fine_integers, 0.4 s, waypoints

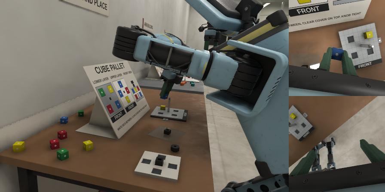R 393 -286 331, 0 0 -100, 0 -100 0, 110. L 431 89 137, 36 1 -93, -2 -100 -2, 24. Base. Camera -92 866 352, 62 -75 -24, -76 -65 5
39273,-28572,33126,-31384,-1,-1,11000,43133,8877,13734,-30760,306,-5712,2409,0,0,0

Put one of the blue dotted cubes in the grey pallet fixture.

39261,-28557,33106,-31374,-1,-8,11000,44483,-3212,14089,-30334,-3326,-5631,0,-22,13,1
